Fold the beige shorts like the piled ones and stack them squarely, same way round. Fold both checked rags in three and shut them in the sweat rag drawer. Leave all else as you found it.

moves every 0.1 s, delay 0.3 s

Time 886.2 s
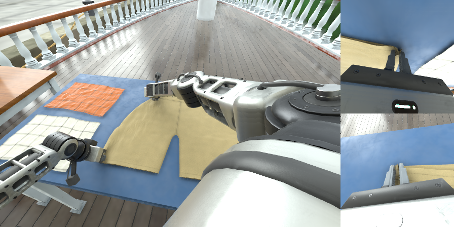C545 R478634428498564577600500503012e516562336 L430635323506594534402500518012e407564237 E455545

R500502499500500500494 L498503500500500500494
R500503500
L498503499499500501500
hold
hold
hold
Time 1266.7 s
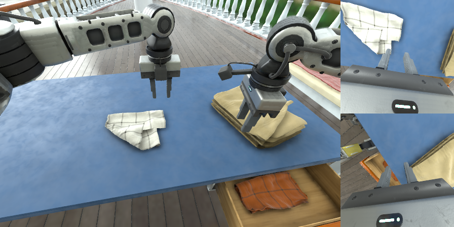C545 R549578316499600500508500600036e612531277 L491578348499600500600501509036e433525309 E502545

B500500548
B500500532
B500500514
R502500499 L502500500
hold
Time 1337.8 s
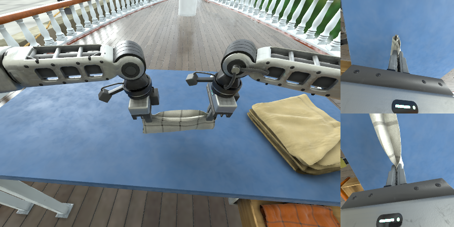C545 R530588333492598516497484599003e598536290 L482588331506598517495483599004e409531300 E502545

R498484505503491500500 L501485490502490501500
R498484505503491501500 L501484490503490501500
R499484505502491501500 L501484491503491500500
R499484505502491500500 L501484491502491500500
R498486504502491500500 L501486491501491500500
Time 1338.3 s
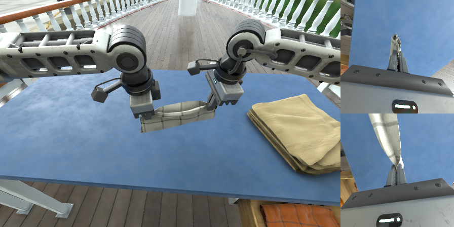C545 R530579336489598519480479596003e598532291 L482579326502598521478480595004e410526301 E502545

R499491503 L501492495
R500497501501498500500
L500500500
hold
L500500500501499500500
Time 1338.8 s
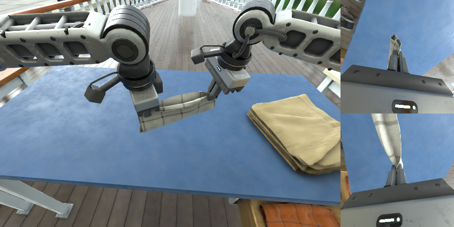C545 R529572338485597520466476591003e598529291 L483572321499597525464476590004e412522301 E502545

hold
B500500495
B500500488
B500500479
B500500471
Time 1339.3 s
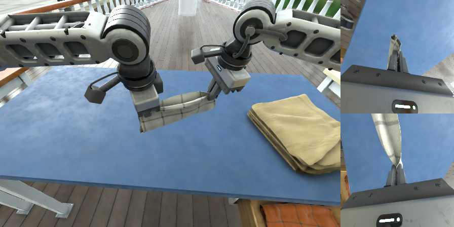C545 R529572338485597521466475591003e598529291 L483572321499597525464476590004e412522301 E502545

B500500463
R501500500 L501500500 B500500456
B500500449
L501500500500501500500 B500500442
B500500436
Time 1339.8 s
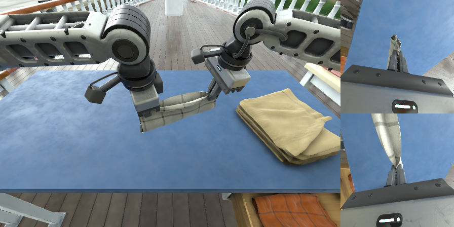C545 R529572338486597521466475591003e599529290 L483572321499597525464476590004e412522301 E502545

B500500432
R501500500 B500500428
L501500500 B500500503
R501501501 B500500511
B500500518
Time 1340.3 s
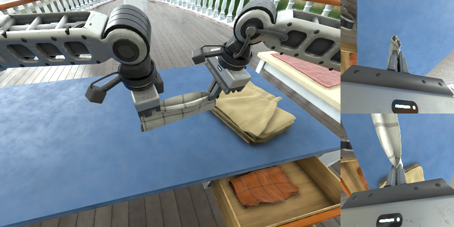C545 R529572338486597521466475591003e599529290 L483572321499597525464476590004e412522301 E502545

hold
hold
hold
hold
hold
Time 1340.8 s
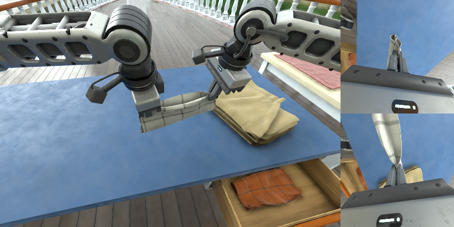C545 R529572338486597521465475591003e599529290 L484572321499597525464476590004e413522302 E502545

hold
hold
hold
hold
hold
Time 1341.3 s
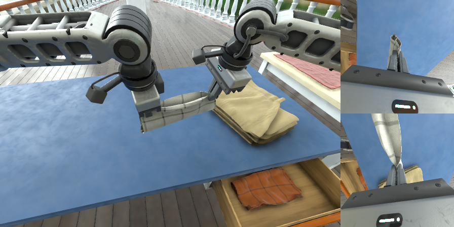C545 R529572338486597521466475591003e599529290 L484572321499597525464476590004e412522302 E502545

hold
hold
hold
hold
hold
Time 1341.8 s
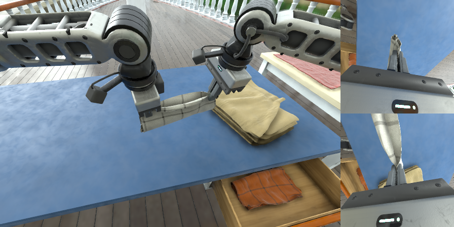C545 R529572338486597521466475591003e599529290 L484572321499597525464476590004e412522302 E502545

E492502
E470509
E440519
E408530
E380540
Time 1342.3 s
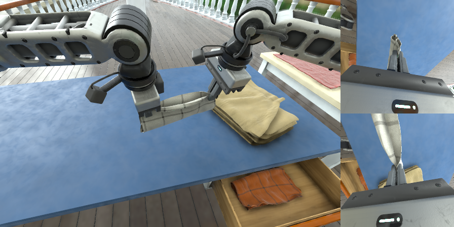C545 R529572338485597521465475590003e598529291 L483572321499597525464476590004e412522301 E502545

E361546
E352549
E354548
E367544
E391536
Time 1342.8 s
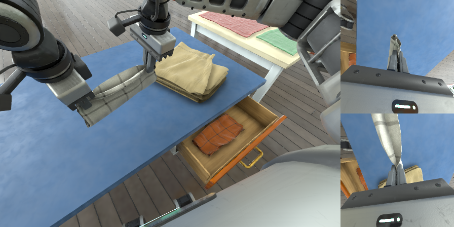C554 R473569341477597511426475563003e557526333 L441569304487597522425476562004e388519253 E473555

E422526
hold
hold
hold
hold
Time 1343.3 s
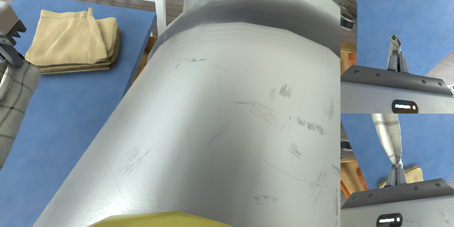C567 R410565304475597494403475502003e480523351 L408565255476597508403476501004e400515182 E434567

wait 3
E503499
E521493
E550483
E583472
E613462
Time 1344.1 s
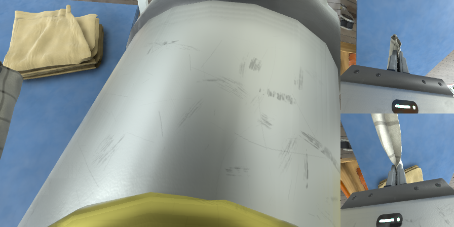C569 R406565299476597493403475496003e473522350 L407565250476597507403476494004e404515176 E430569

E633455
E641453
E636455
E618461
E588470
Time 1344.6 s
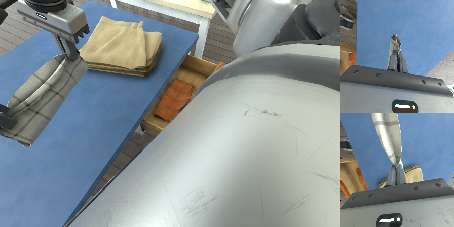C560 R442567331475597504411475538003e525525347 L423567286481597517410476537004e387517221 E456560

E552482
hold
hold
hold
hold
